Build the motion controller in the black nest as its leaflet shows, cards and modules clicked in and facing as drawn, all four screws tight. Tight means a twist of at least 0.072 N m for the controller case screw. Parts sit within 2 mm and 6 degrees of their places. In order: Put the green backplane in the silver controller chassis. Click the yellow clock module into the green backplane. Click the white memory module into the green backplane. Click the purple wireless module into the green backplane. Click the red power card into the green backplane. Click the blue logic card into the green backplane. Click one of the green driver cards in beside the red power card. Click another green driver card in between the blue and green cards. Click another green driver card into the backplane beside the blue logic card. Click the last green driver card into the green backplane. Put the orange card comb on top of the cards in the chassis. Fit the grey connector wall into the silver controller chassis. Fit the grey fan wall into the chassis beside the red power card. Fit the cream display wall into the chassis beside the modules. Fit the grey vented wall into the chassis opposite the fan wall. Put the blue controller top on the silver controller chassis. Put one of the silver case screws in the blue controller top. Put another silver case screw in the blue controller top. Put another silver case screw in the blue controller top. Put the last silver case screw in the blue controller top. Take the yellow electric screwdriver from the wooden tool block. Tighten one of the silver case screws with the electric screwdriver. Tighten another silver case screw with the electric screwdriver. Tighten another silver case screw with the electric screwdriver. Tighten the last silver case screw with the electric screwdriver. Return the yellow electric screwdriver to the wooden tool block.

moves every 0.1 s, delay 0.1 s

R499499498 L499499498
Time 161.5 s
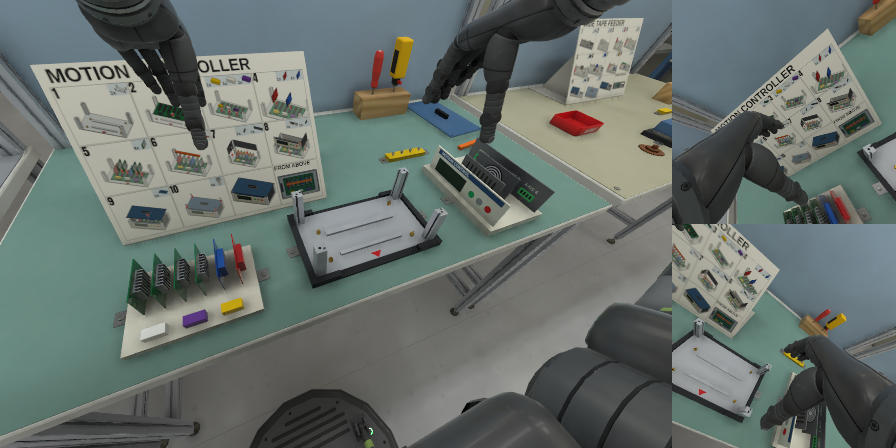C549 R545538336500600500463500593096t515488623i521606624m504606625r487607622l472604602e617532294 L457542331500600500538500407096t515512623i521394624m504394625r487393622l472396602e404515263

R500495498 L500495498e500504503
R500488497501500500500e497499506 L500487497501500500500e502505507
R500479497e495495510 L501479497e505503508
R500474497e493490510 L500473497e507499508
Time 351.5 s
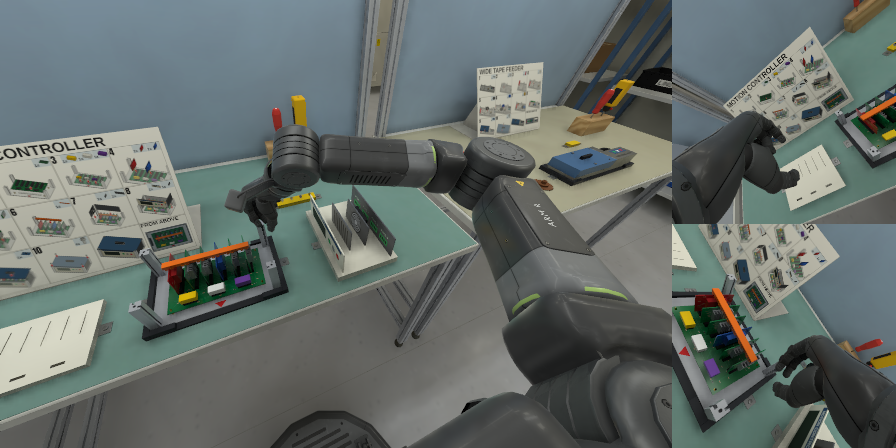C545 R471595349500600503415498553012t515535623i524563625m506560625r490540566l479539559e570555333 L382559295500600500540500408030t515485624i515422626m506456574r490460566l478462559e367542205

R562502526499471501500m500501501r500500501e557509481
R563502527499470502500e547509480
R562503527499470501500
R562502527500470501500
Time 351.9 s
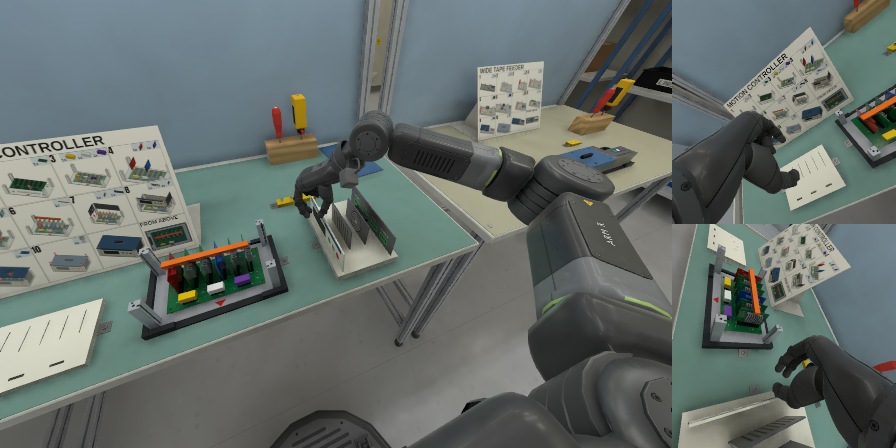C545 R496596360497600501401497513014t515532624i524561625m506561626r490540567l479539560e591559325 L382559295500600500540500408030t515485624i515422626m506456574r490460566l478462559e367542205

R562502526500470501500
R559504525499471501500
R552505522499473500500
R539508516499479500500e493500504
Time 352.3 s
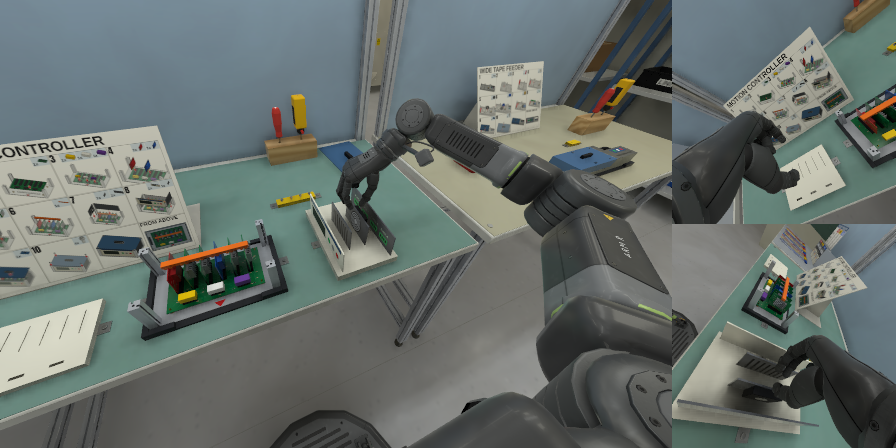C545 R520598370495600499404495474014t515532624i524561625m506561626r490540567l479539560e594562323 L382559295500600500540500408030t515485624i515422626m506456574r490460566l478462559e367542205

R524511510500487499500
R512510504500494499500
hold
R501500499
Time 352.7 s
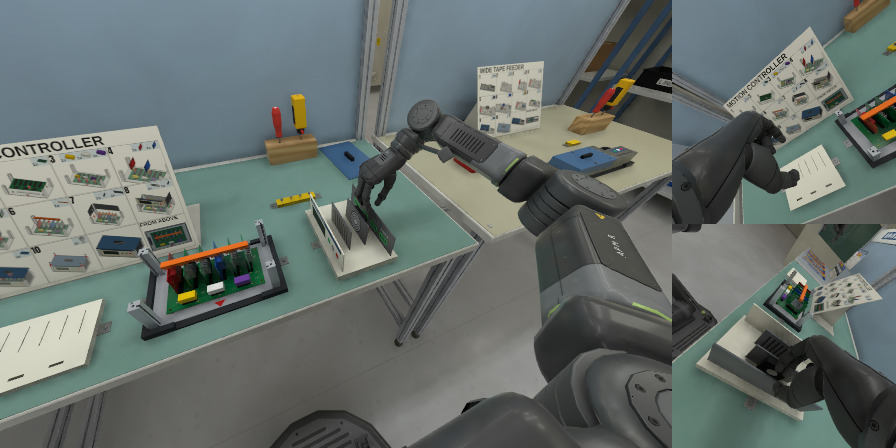C545 R527601373495600498407494463014t515532624i524561625m506561626r490540567l479539560e593562323 L382559295500600500540499408030t515485624i515422626m506456574r490460566l478462559e367542204

hold
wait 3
R500499500
hold
hold
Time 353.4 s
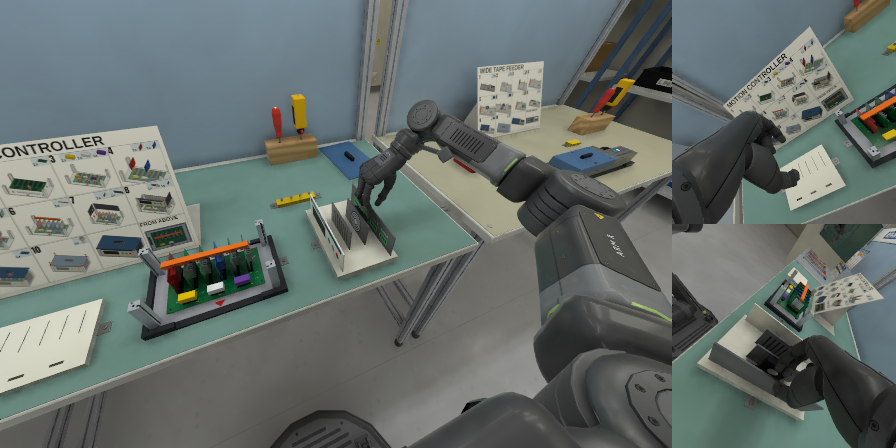C545 R527601373495600498407495463014t515532624i524561625m506561626r490540567l479539560e593562324 L382559295500600500540500408030t515485624i515422626m506456574r490460566l478462559e367542205

R500499499
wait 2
R501505499500499500500
R502511500
R503514500
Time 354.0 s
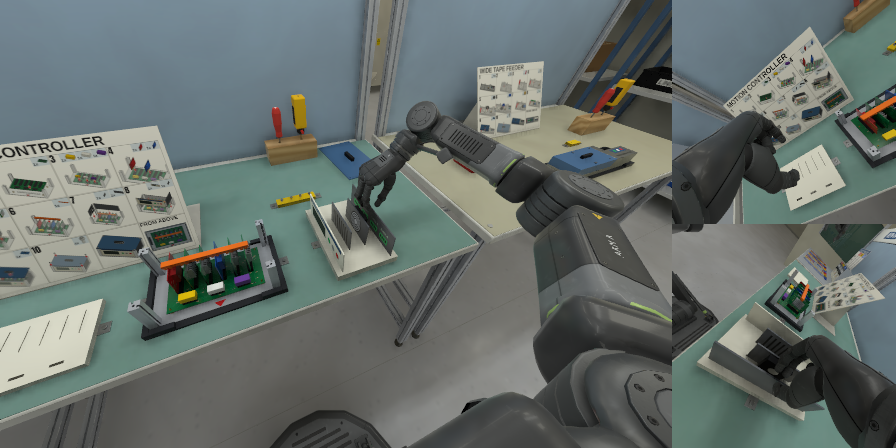C545 R527604373495600498408495462014t515532624i524561625m506561626r490540567l479539560e592563324 L382559295500600500540500408030t515485624i515422626m506456574r490460566l478462559e367542205

R502512500
R501510499
R501510499m500501500
Rt500502500i500498500m500498500
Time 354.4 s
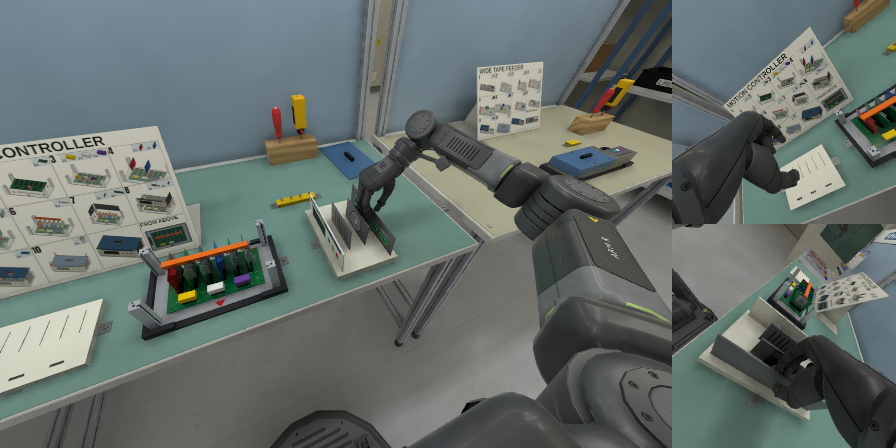C544 R527607374494600499408494462013t515532624i524561625m506559624r490540567l479539560e593565324 L382559295500600500540500408030t515485624i515422626m506456574r490460566l478462559e367542205

Rt500505500i500496500m500497501
Ri500496500
Rt500504500i500495500m500497501
Rt500504500i500495500m500496501
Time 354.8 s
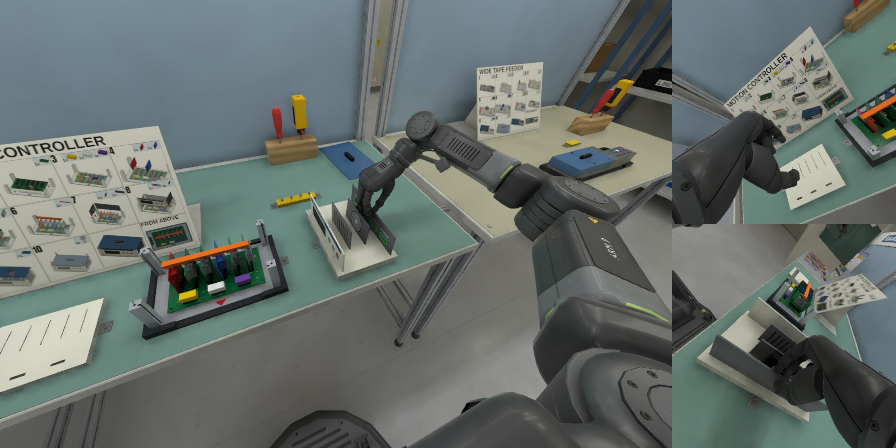C544 R527606374493600499408493462005t515537624i524557625m506557625r490540567l479539560e593565324 L382559295500600500540500408030t515485624i515422626m506456574r490460566l478462559e367542205

Rt500504500i500495500
R503510501t500504500i499495500m500495500
Rt500504499i499498499m500499499r500500499
Rt501511495i498494497m499496496r500500497l500500498
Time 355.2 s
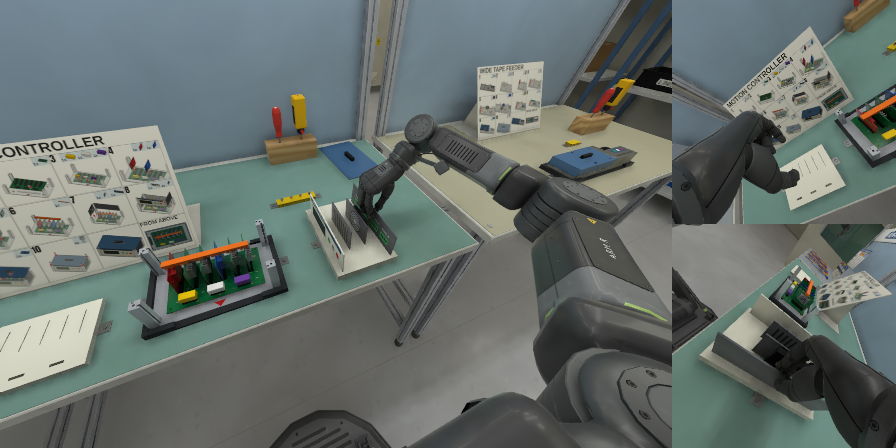C545 R527609373495600498408494462000t515539625i524554626m507554626r490540566l479539560e592565323 L382559295500600500540499408030t515485624i515422626m506456574r490460566l478462559e367542204

Rt502519492i497491495m499492495
R500498499t502520491i497489495m499491495r500500497l501500497
R500492499t502519492r500500497
R501486499r500500497l501501498
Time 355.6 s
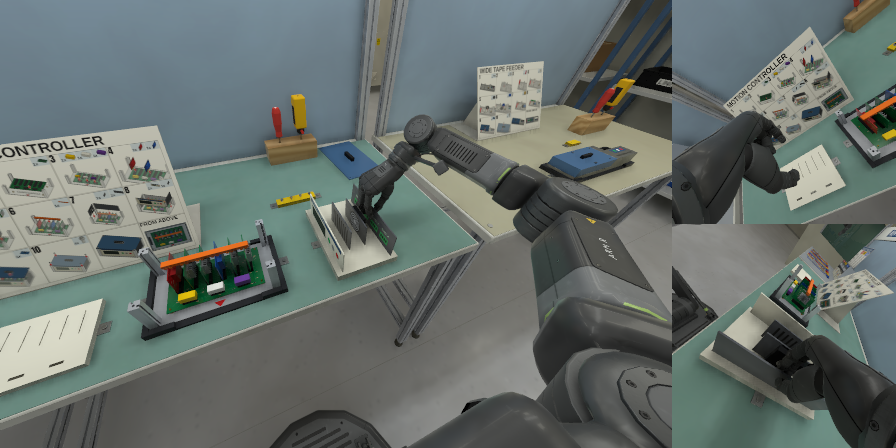C545 R527609373495600498408495462000t515541624i523554625m506554625r490540563l479540557e592565323 L382559295500600500540500408030t515485624i515422626m506456574r490460566l478462559e367542204

R501482499r500500497l501500498
R500484499r500500497l500500498
R500489499
Rr500501497l500500498
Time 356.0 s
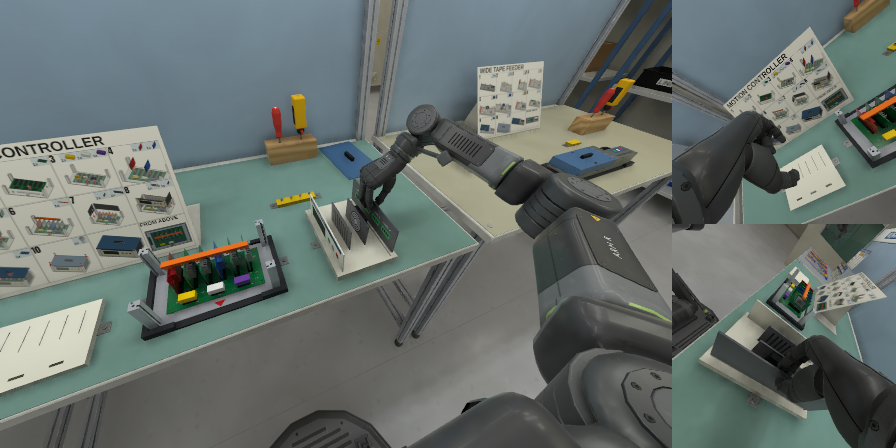C545 R527603373495600498408495462000t515541624i523554625m506554625r490540559l479540554e592563323 L382559295500600500540500408030t515485624i515422626m506456574r490460566l478462559e367542205

hold
Rl500501498
hold
R500493499r500501499l500501499
R500485499
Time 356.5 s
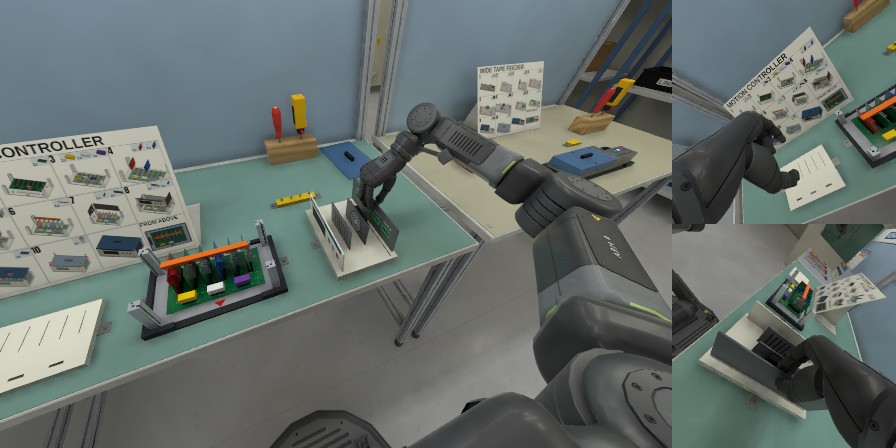C545 R527603373495600498408495462000t515541624i523554625m506554625r490541557l478541552e592563323 L382559295500600500540499408030t515485624i515422626m506456574r490460566l478462559e367542204

R498473499500501500500
R494461497500503500500r499501499l500501499e499485501
R482457493500508500500e499483501
R465463488500516500500e499486501
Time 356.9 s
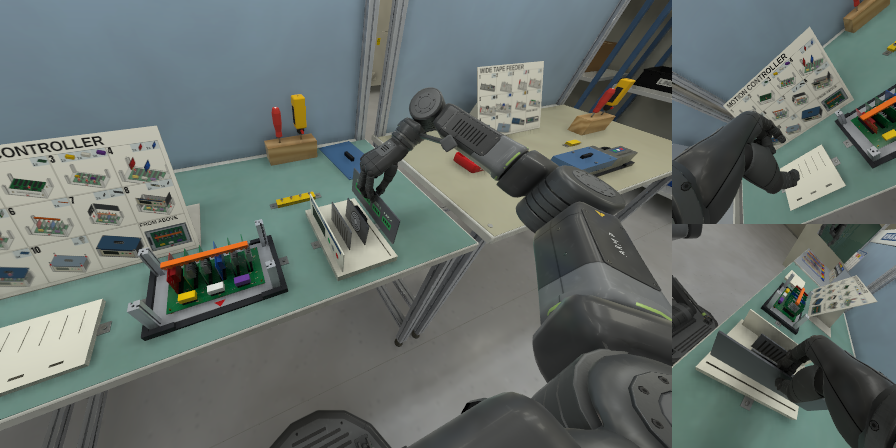C545 R525591373495600498407495465000t515541624i523554625m506554625r490542556l478542551e592558324 L382559295500600499540499408030t515485624i515422626m506456574r490460566l478462559e367542204

R451476484500522500500e497491502
R443488482500526501500e495495503
R440495482500527501500e492494504
R440498481500528502500
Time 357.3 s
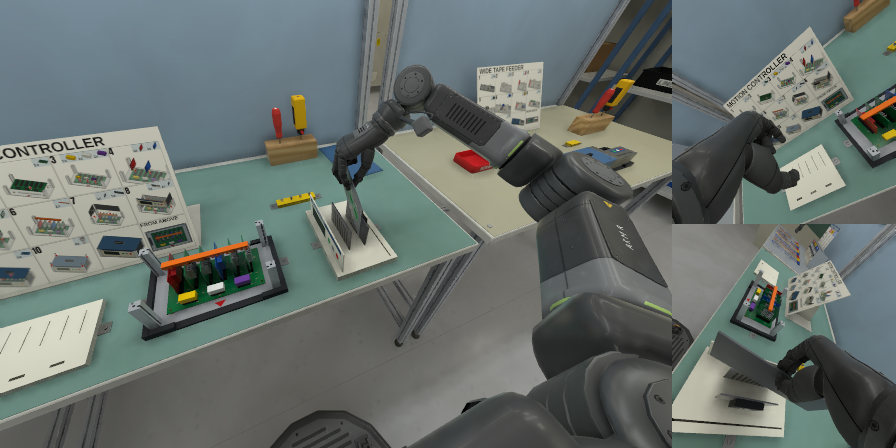C545 R505583367495600500400495496000t515541624i523554625m506554625r490542556l478542551e589555326 L382559295500600499540499408030t515485624i515422626m506456574r490460566l478462559e367542205

R440498481501528502500
R439499481501528501500
R439498481501528501500
R439498482501528501500e450484514
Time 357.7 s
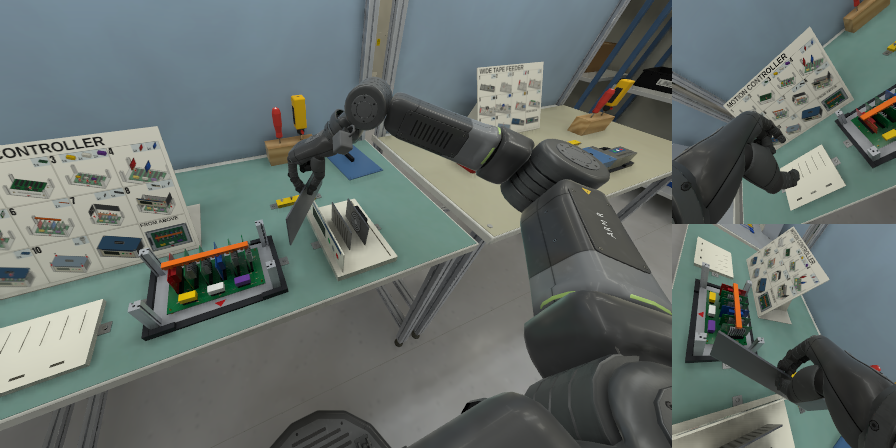C545 R480583360495600502406494535000t515541624i523554625m506554625r490542556l478542551e576550331 L382559295500600500540499408030t515485624i515422626m506456574r490460566l478462559e367542205

R439498482500528502500e442484512
R439498482500528501500e433485508
R440498482501528501500e428485502
R441497482501528501500e424487495
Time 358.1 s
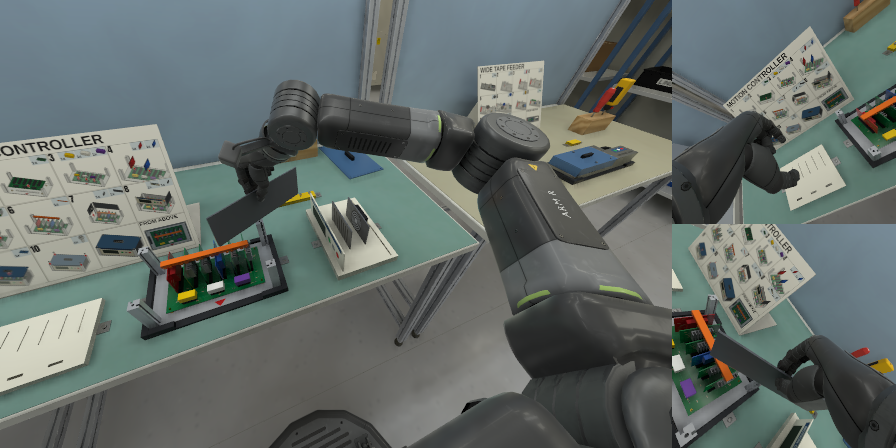C545 R455582353495600504427494568000t515541624i523554625m506554625r490542556l478542551e551543334 L382558295500600500540500408030t515485624i515422626m506456574r490460566l478462559e368542204

R445500482501526501500e426491489
R451501484501523501500e432495484
R464505489501518501500e448497484
R480508494501511500500
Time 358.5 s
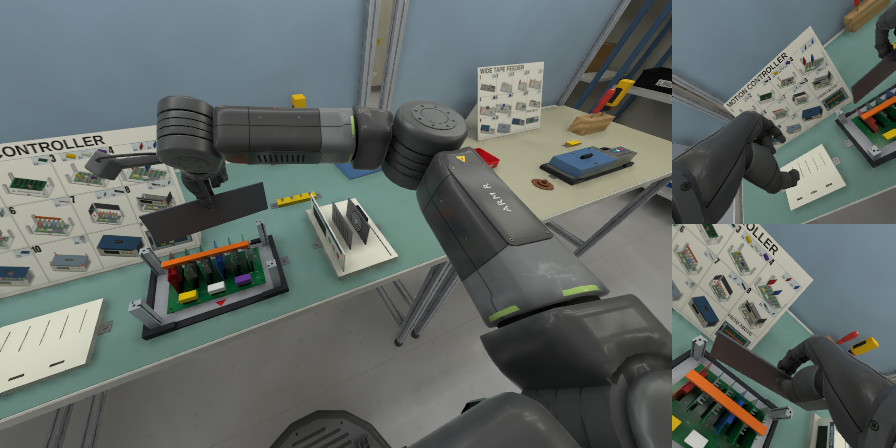C545 R433583346495600506455493589000t515541624i523554625m506554625r490542556l478542551e524541329 L382559295500600500540499408030t515485624i515422626m506456574r490460566l478462559e368542205

R492508497500505500500
hold
hold
hold
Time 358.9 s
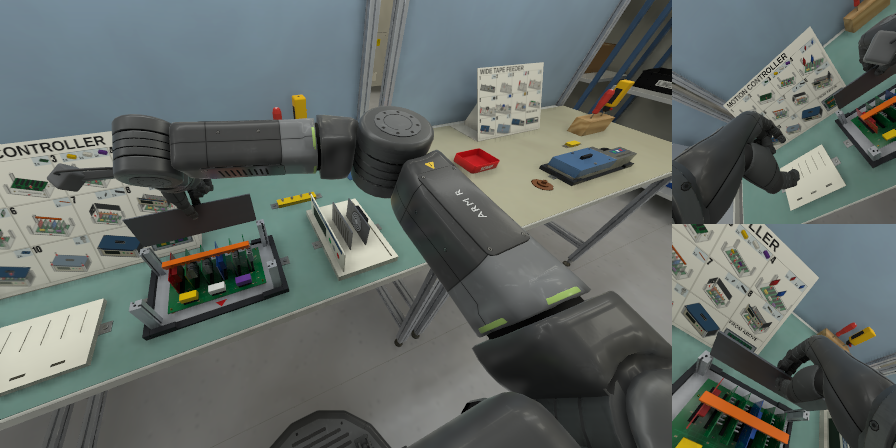C545 R429586345496600506461493592000t515541624i523554625m506554625r490542556l478542551e520542328 L382559295500600500540499408030t515485624i515422626m506456574r490460566l478462559e368542205

hold
hold
hold
hold
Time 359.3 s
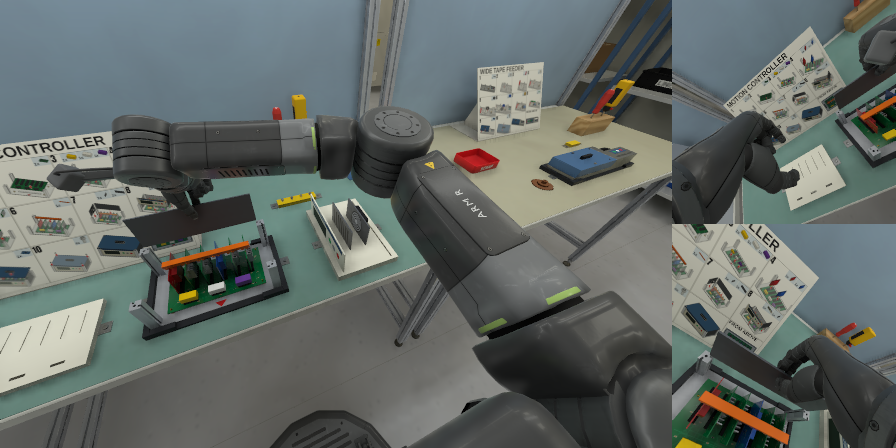C545 R429586345496600506461493592000t515541624i523554625m506554625r490542556l478542551e520542328 L382559295500600500540499408030t515485624i515422626m506456574r490460566l478462559e368542205

R502498500
hold
Rt501518493r500501500
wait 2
R502501500500501499500
R501503500499502498500
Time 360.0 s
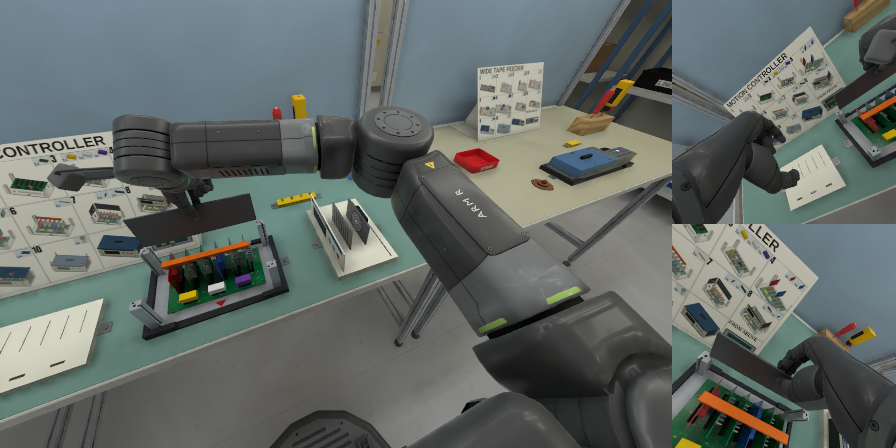C545 R429586345496600506461493592000t514541624i523554625m506554625r490543556l478542551e520542328 L382559295500600500540499408030t515485624i515422626m506456574r490460566l478462559e368542205

R501503500
R501501499
R501501499
R501502499
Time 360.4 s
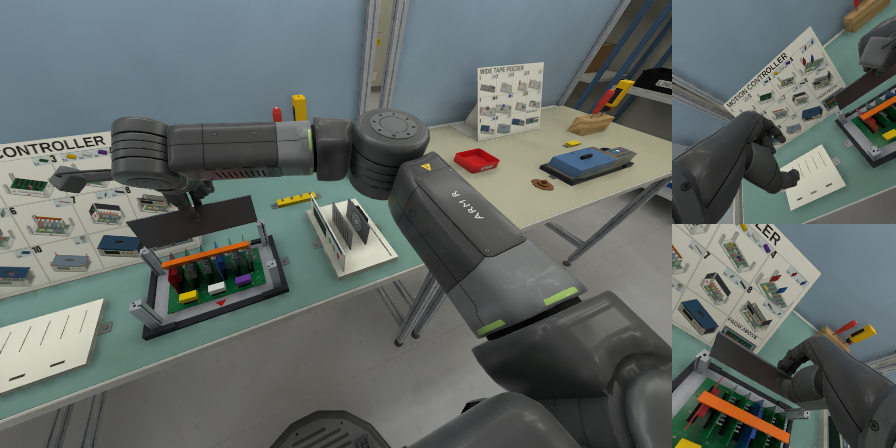C545 R429588346498600505463494593000t514541624i523554625m506554625r490543556l478542551e519543327 L382559295500600500540499408030t515485624i515422626m506456574r490460566l478462559e368542205

R501503499
R501504499
hold
hold
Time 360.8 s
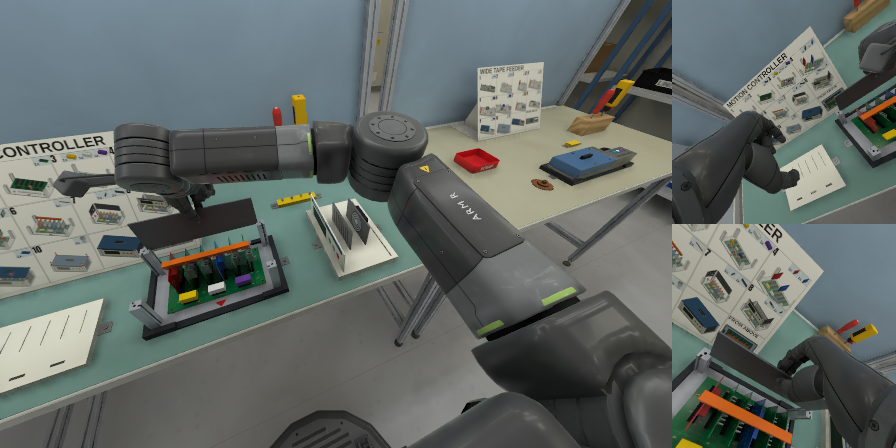C545 R429590346498600505463494593000t514541624i523554625m506554625r490543556l478542551e519544328 L382559295500600500540499408030t515485624i515422626m506456574r490460566l478462559e368542205

hold
R502504499
R502511500
R501518500
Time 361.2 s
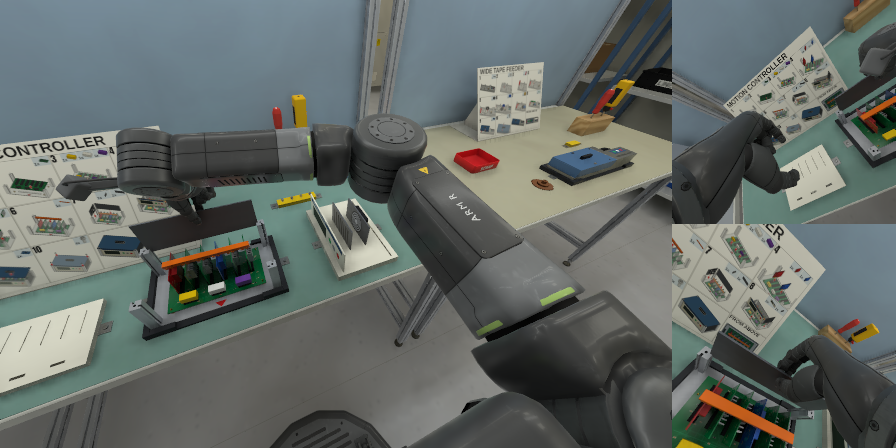C545 R429592346498600505463494593000t514541624i523554625m506554625r490543556l478542551e519545328 L382559295500600500540500408030t515485624i515422626m506456574r490460566l478462559e368542205

R501521500
R501524499
R502524499
R502520499e498509500
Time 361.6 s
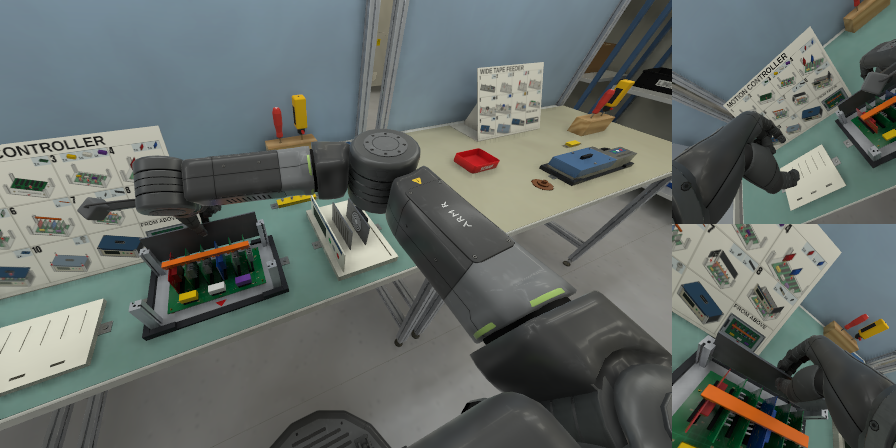C545 R429602346498600505463494593000t514541624i523554625m506554625r490543556l478542551e519551328 L382559295500600500540499408030t515485624i515422626m506456574r490460566l478462559e368542205

R501516499e497506499
R501511499
R501507500
R502503500
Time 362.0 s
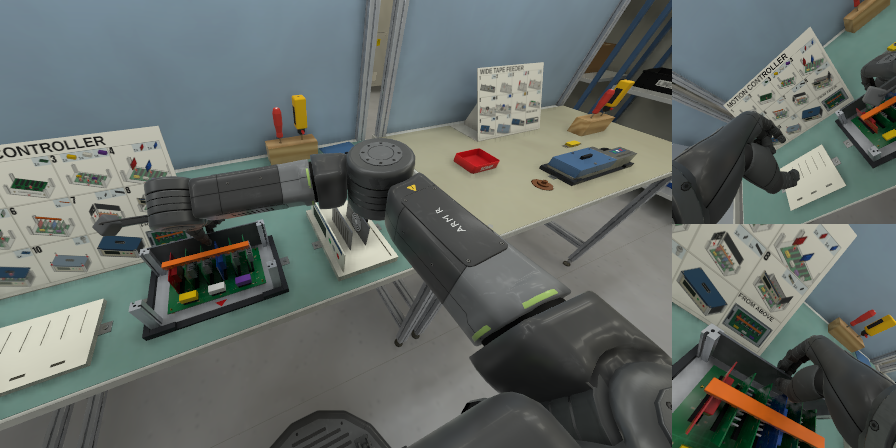C545 R429608346498600506463494593000t514541624i523554625m506554625r490543556l478542551e519553328 L382559295500600500540500408030t515485624i515422626m506456574r490460566l478462559e368542205

Rm500492497
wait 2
R501501499t501509497i499495498m499496498
Rt499500500i500500501m499500500
Rt500499500i500501500m500501500
Rt500498500i500501500m500502500
